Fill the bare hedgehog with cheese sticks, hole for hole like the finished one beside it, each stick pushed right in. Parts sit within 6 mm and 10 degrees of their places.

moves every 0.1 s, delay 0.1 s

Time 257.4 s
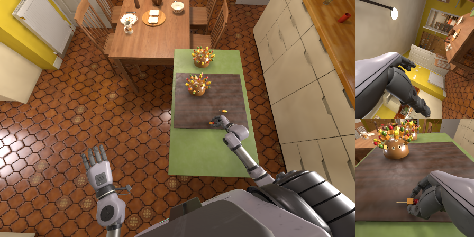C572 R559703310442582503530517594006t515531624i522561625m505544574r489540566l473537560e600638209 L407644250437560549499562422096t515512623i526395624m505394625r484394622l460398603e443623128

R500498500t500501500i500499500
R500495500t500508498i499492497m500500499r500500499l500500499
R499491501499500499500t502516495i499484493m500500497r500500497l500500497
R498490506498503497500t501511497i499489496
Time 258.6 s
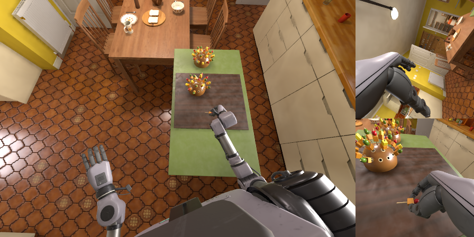C572 R555693330464593510562516577001t514535623i521557625m505544566r488541558l473538553e572650227 L407644250437560549499562422096t515512623i526395624m505394625r484394622l460398603e443623128

R492491536495516490500t505521492i498479490m500501498r500501498
R491490536495516490500t505523491i498477489m500501498l500501499
R492490534495516490500t506523491i498477488r500501499l500501499
R492491533495516490500t505520492i498479490l500501499
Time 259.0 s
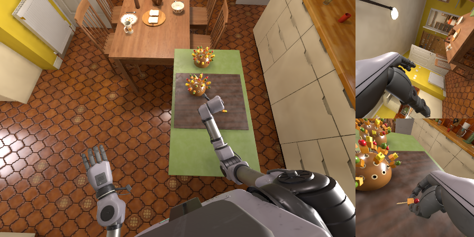C572 R552689345480598510581510558001t513535623i521557625m505545563r488542556l473539552e555649248 L408644250437560549499562422096t515512623i526395624m505394625r484394622l460398603e443623128

R492492532495515490500t506523490i498477488l500501499
R493493529495514490500t506520492i498480490
R493494525496513491500t505512496i499487495
R494495519496511492500t505509497i499490496
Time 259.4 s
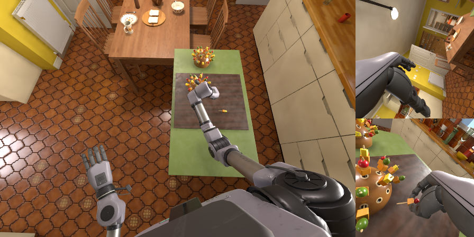C572 R549686358497600505593501538001t514535623i521557625m505545562r488543555l472540551e543640268 L407644250437560549499562422096t515512623i526395624m505394625r484394622l460398603e443623128

R496496515497508494500
R498498508498504496500
hold
R500501499500500500500
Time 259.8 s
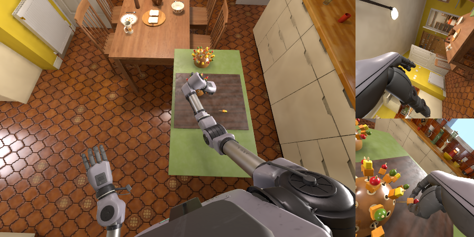C572 R548685363505600501596495528003t516534623i521558625m505545562r488543555l472540551e539635275 L407644250437560549499562422096t515512623i526395624m505394625r484394622l460398603e443623128

hold
R500500501
R500500502500499501500
R499501502500498502500
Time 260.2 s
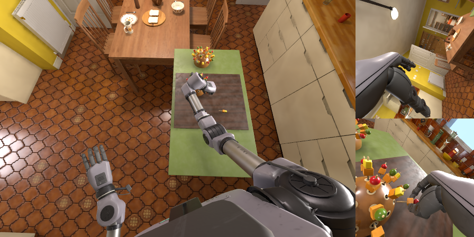C572 R548685363505600501596495529003t516534623i521558625m505545562r488543555l472540551e539635275 L407644250437560549499562422096t515512623i526395624m505394625r484394622l460398603e443623128

R497504504500498502500
R496505505
R497503504
Rt501510497
